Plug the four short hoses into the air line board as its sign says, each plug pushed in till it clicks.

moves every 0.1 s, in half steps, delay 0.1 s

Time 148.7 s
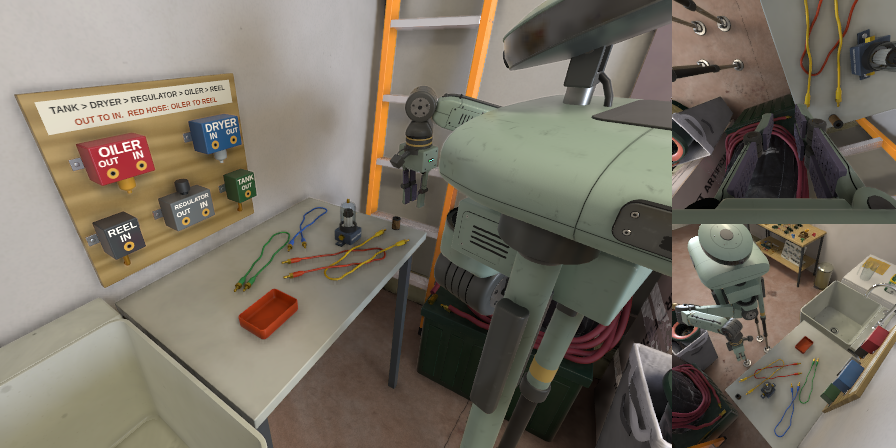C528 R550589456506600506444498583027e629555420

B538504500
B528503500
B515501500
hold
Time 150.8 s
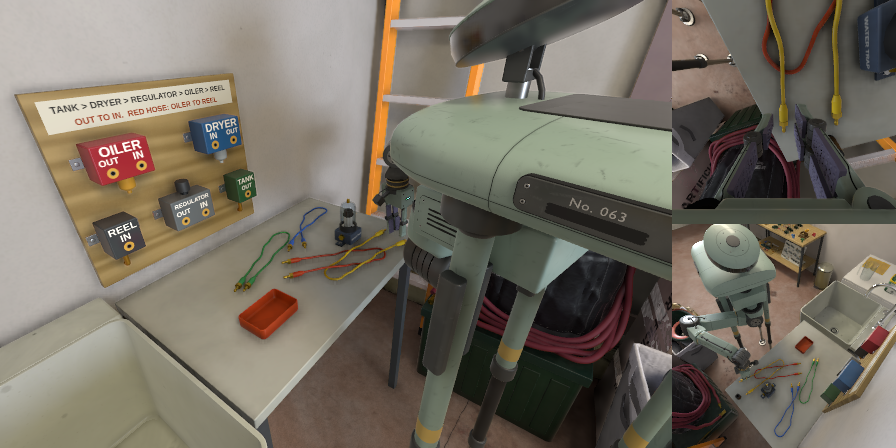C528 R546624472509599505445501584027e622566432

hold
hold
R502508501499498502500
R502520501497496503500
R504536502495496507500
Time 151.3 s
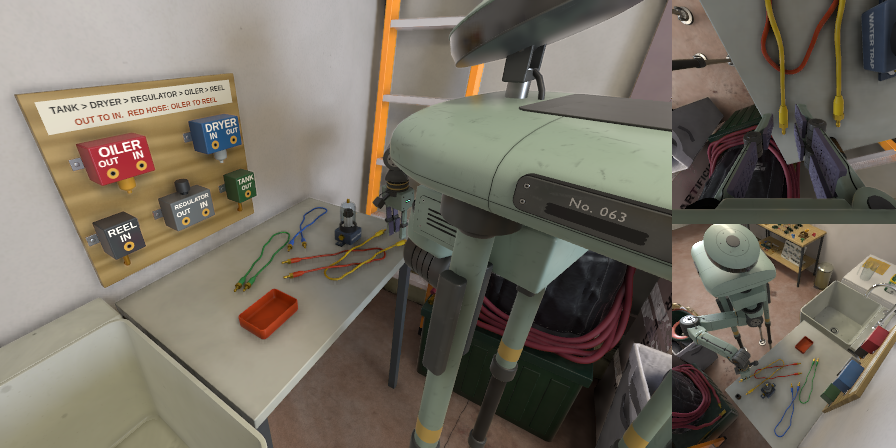C528 R546625472509599506445500583027e623567431

R506542502497496507500
R506540502
R502528501
R500516500
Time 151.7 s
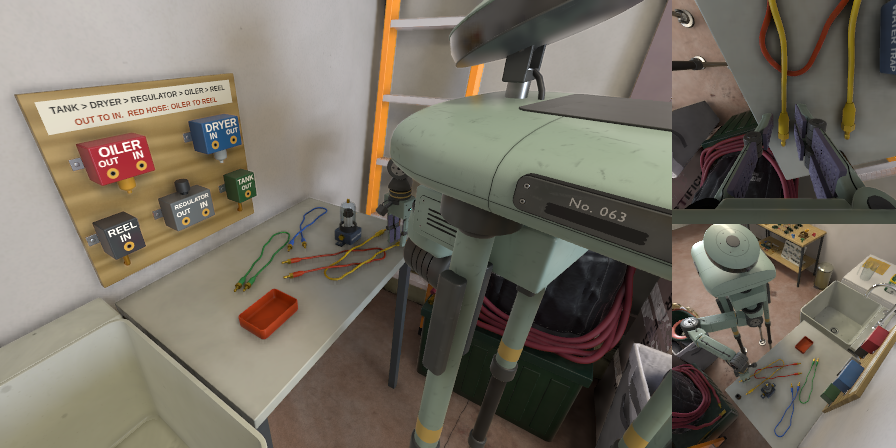C528 R547633472505600503443500582027e625573430

hold
hold
R500500500498500499473
hold
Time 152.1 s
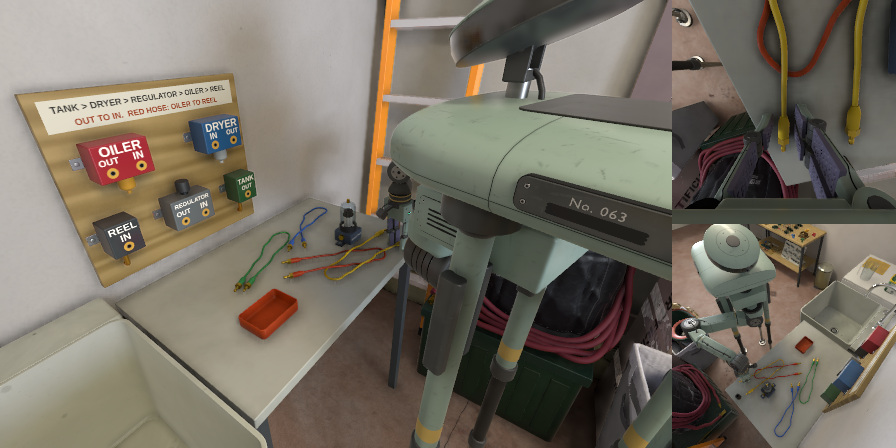C528 R547635472505600503443500582027e625575431

hold
hold
hold
hold
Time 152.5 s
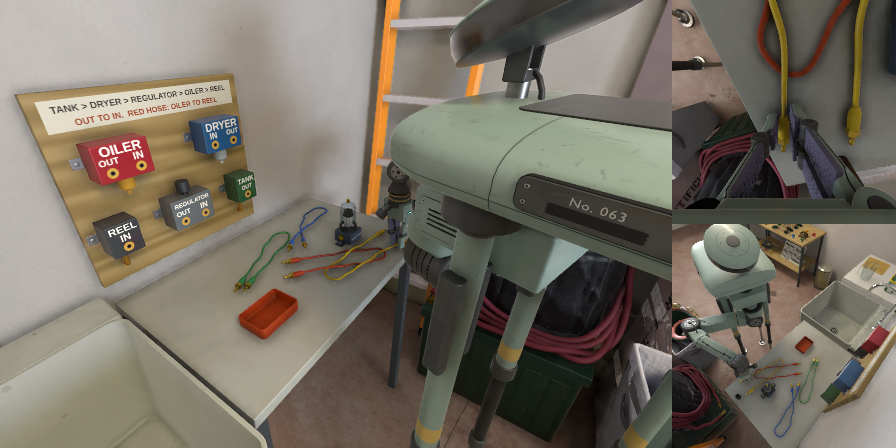C528 R547635472505600502442501582014e625575431

hold
hold
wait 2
R498494499
R495486496
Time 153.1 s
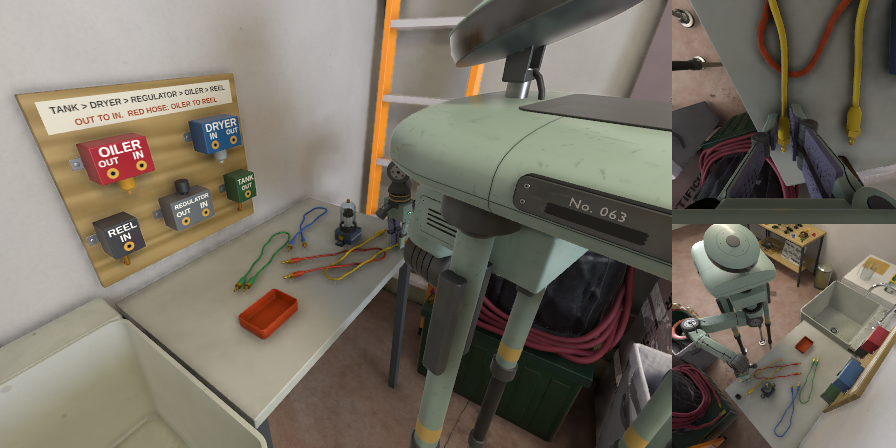C528 R547635472505600502442501582013e625574431

R479478487
R461472475499500502500e484476517
R435468459e470470535
R415466444497500503500e455468550
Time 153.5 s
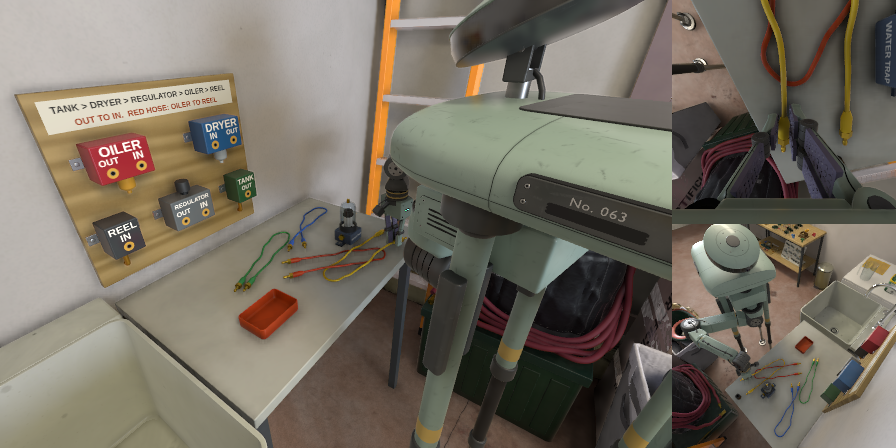C528 R543631470505600503443501582013e623572433

R400468433495500502500e440466564
R395468429494500504500e428466567
R394466428e419462568
R394462427494500504500e411458562
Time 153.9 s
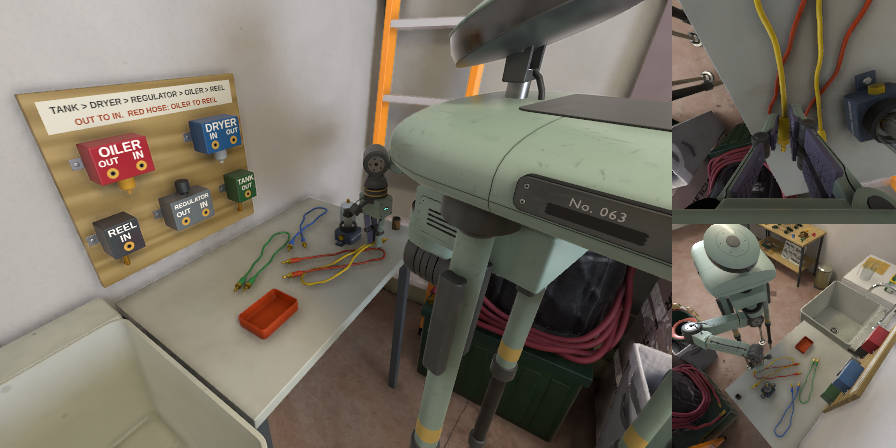C528 R524624457504600500443502582013e612565444

R397458426
R399456426494498504500
R402452428496490505500
R403448426497482507500
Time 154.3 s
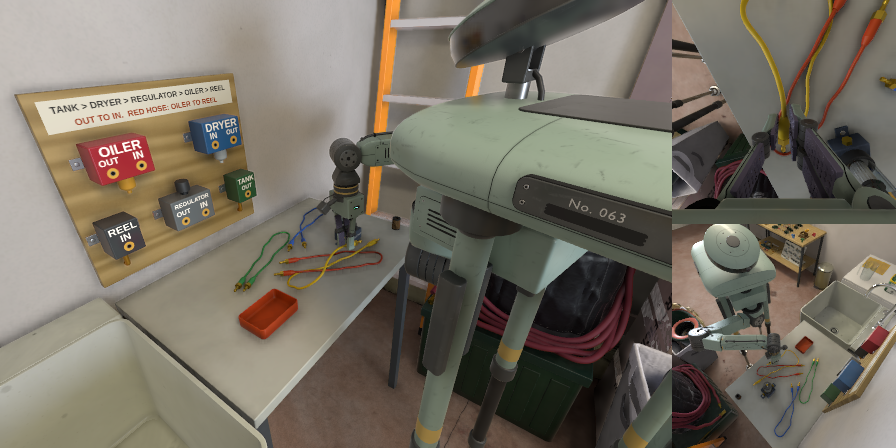C528 R503616442502600498442503581013e591555456

R407446428499466508500
R409442428501452509500e384502537
R412438430502438512500e379512533
R414436433502432512500
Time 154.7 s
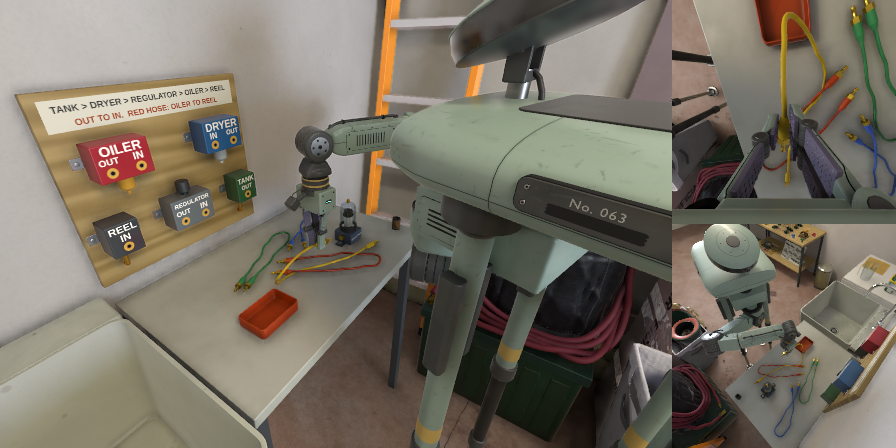C528 R484605427498600497425501566013e568550463

R412430436503428514500
R410430442502426516500
R406438460500426520500
R399448476500426522500
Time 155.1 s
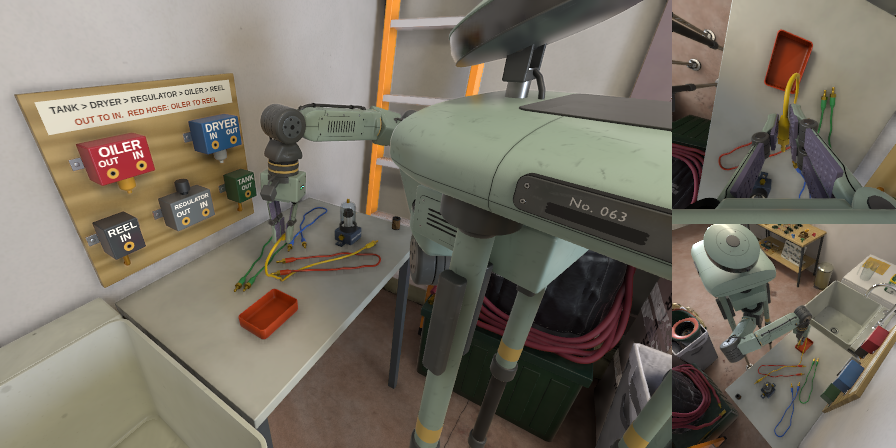C528 R466590413491600496403492522013e544550465

R393470502502426520500
R390492523507426520500e426538499
R392520543512426518500e444540500
R395540557514428517500e452540499
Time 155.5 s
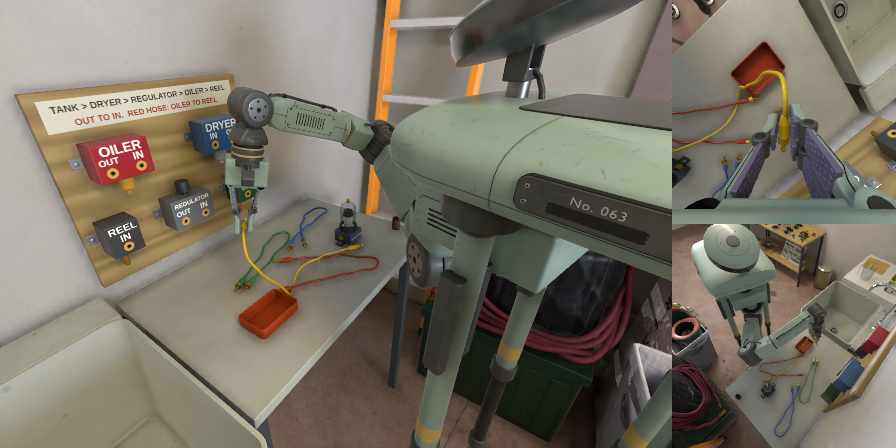C528 R444583412482598490407479470013e526556465

R399552568513432516500e456548501
R407550569510442513500e459548500
R421540562508458512500e467536497
R435528551505472509500
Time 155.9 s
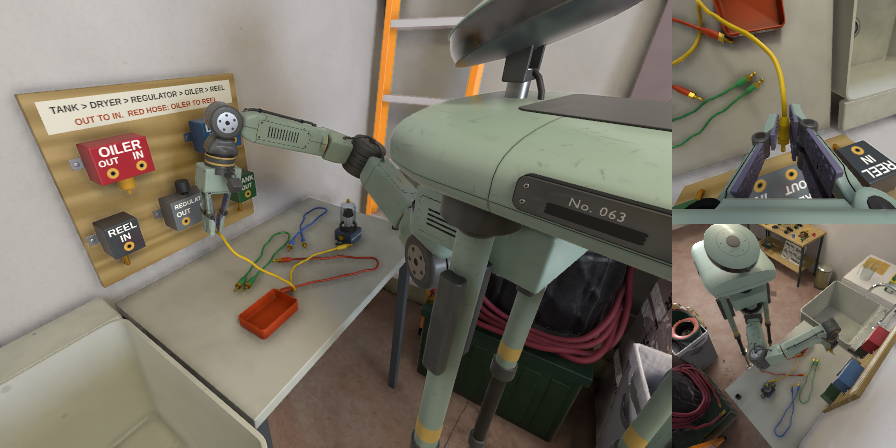C528 R424592424477597487434475429013e516565464

R456516538
R475506524501496503500
R488500512
hold
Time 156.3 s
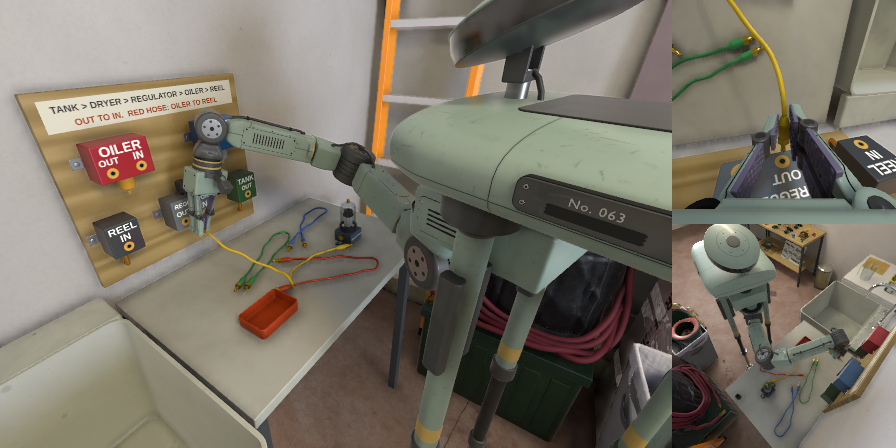C528 R414596432476596486445474421013e510569463

hold
hold
hold
hold
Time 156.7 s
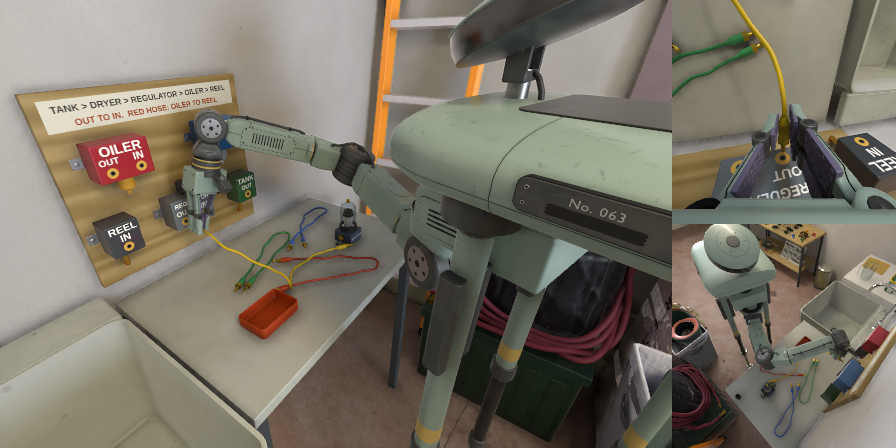C528 R413596433475596486445474421013e510569463

hold
R499500502
R499496506501498498500
R495496511501496498500
R489496511
R485500511
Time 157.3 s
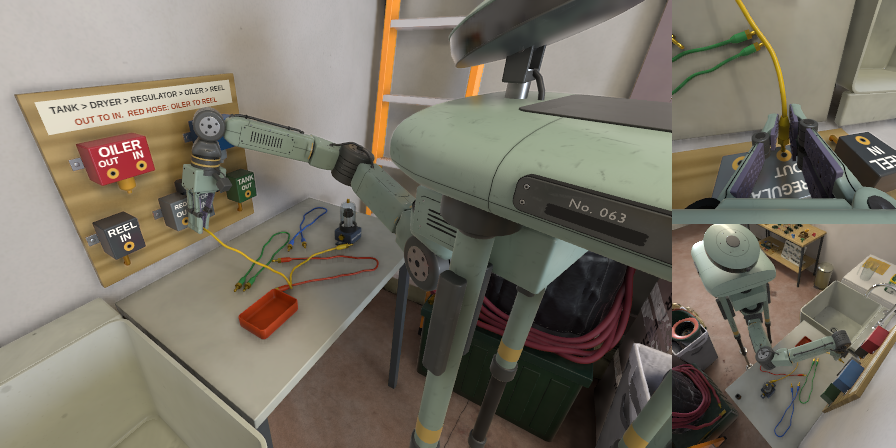C528 R412595434476596486446475420013e510568462

R482500512
R481500514501500503500
R480502516503502503500
R480502516
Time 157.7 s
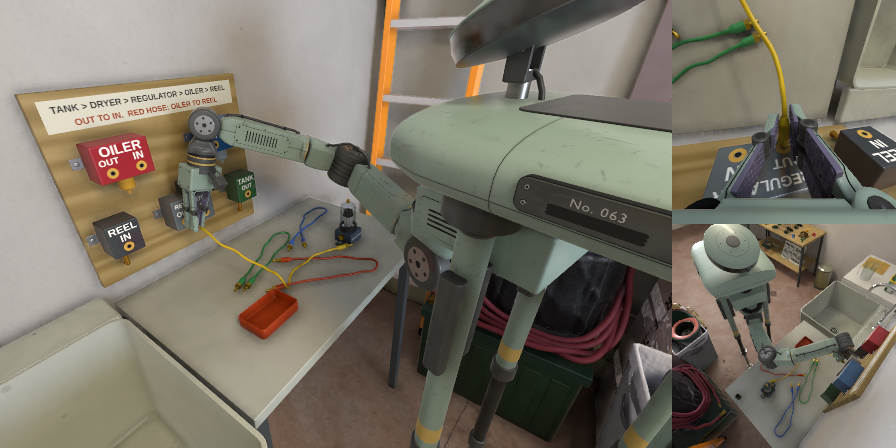C528 R409595436476596486446475419013e507568461

R478502515504502506500
R480502516
R484502513
hold
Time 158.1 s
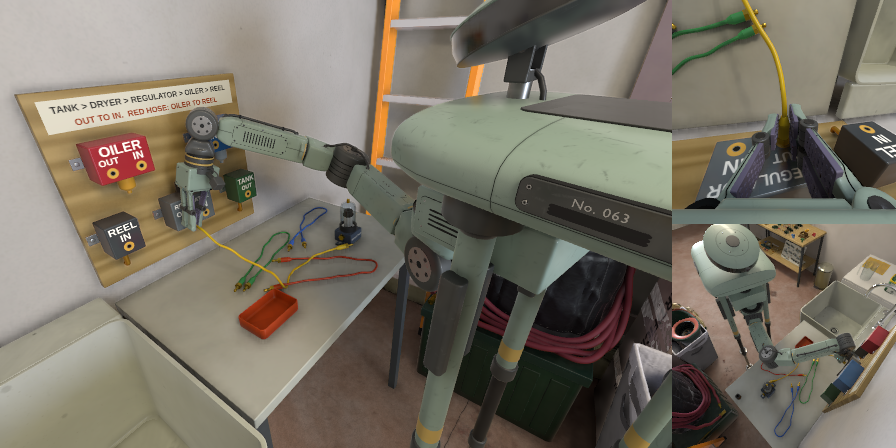C528 R407595437475596487447475419013e506569460

R486502512502504505500
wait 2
R495500507499502502500
R502500501498500499500
R504500502
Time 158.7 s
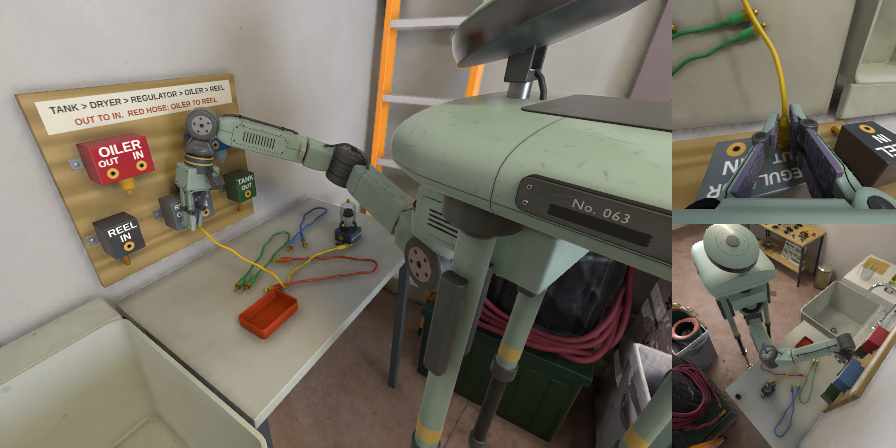C528 R407595437475596487446475420013e505569460

hold
R502500501
hold
R503500499499500497514
hold
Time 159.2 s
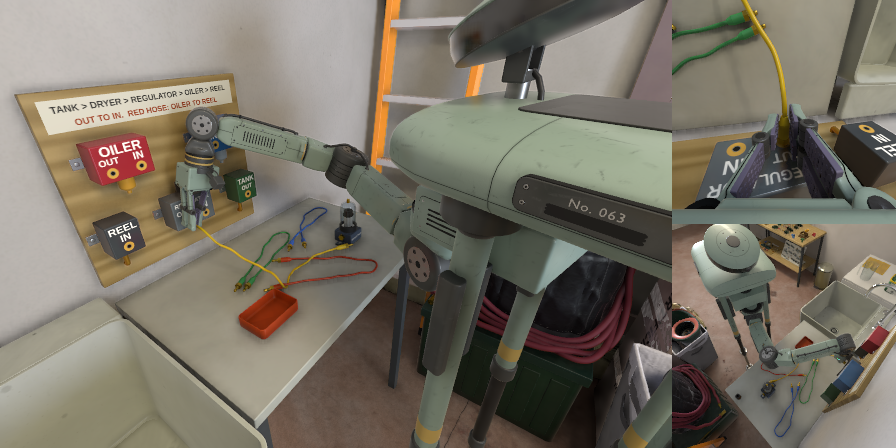C528 R407595437475596486447474419013e506569460

hold
hold
hold
hold
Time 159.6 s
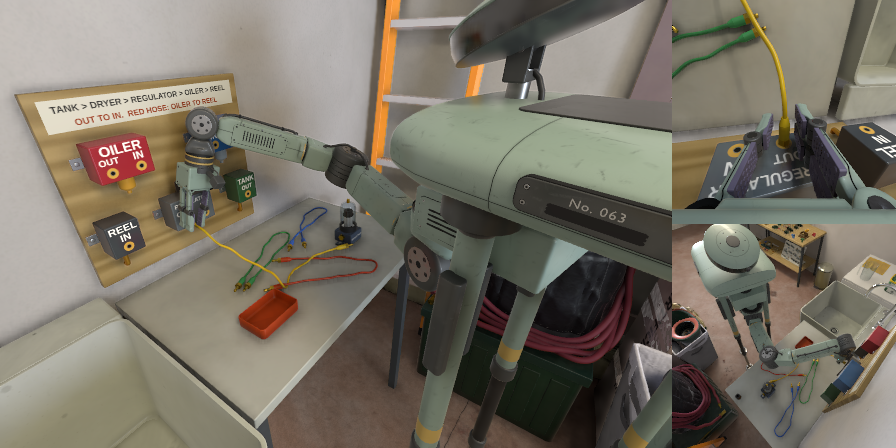C528 R408595437476596485446475420027e505569460

hold
R502494501
R509488499
R524480499500502500500
R542474498501506498500
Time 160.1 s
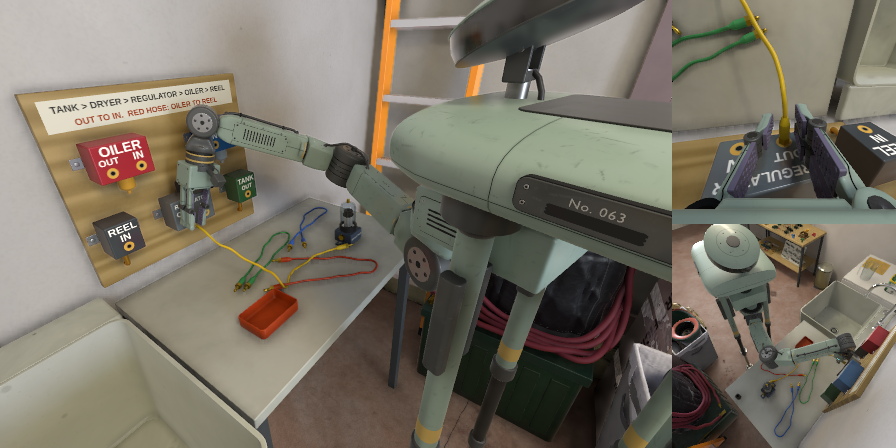C528 R409594437476596486446475420027e506568460

R566476502502514494500e550478519
R587482505502526490500e569474523
R607492515501544487500e582478526
R613504520498560484500e590478523
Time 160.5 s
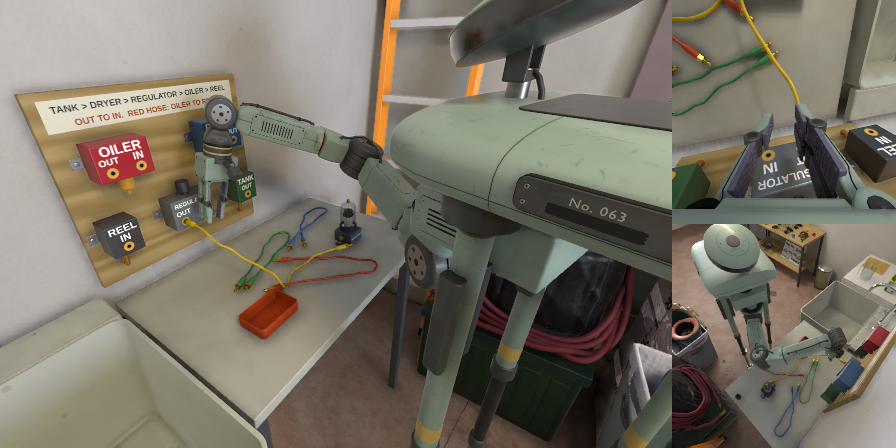C528 R423589438478597490435478427027e516565464

R616512530499574482500
R610516532497578481500
R608520537499580482500
R606524543499582482500e588480503
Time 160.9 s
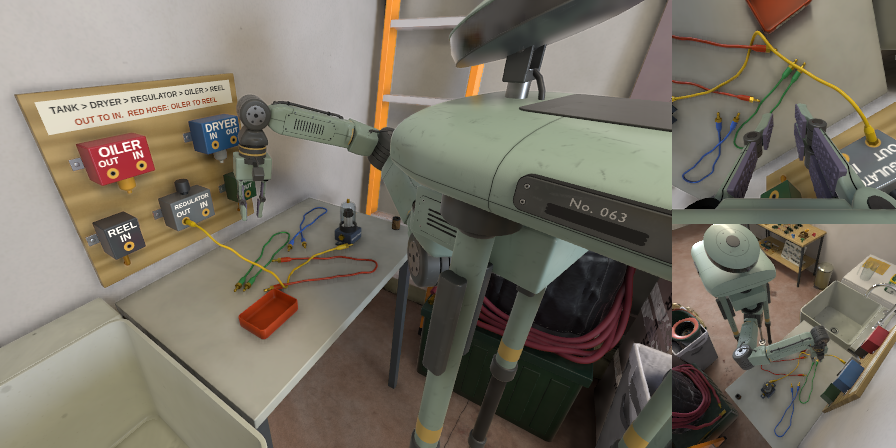C528 R446592444486599498406487469027e534561468

R603530544501582483500e588478496
R602532546500582485500e588482492
R600538547502582486500e587486489
R597540548503582488500e584488486
